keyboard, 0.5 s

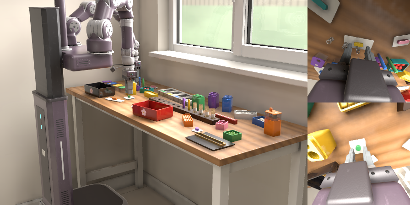R -147 508 2229, 0 100 0, 38 0 -92, 27. L -136 504 2562, 0 100 0, 72 0 -70, 41. Base. Camera 1371, 0 25 97, 100 1 0

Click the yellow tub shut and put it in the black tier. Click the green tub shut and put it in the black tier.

R> a1 f21 L> d1 f22 w1
